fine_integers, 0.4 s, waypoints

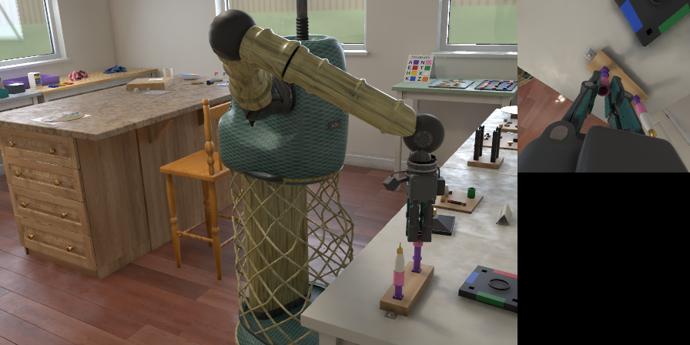R 778 -321 123, 0 0 -100, 71 -71 0, 18. Base. Camera 1441 -1271 655, -76 57 -32, 62 79 -5
77777,-32063,12304,-28984,-11980,2,1837,0,0,0

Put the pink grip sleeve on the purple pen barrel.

77828,-32046,10612,-29284,-11215,-1,0,-16,0,-1
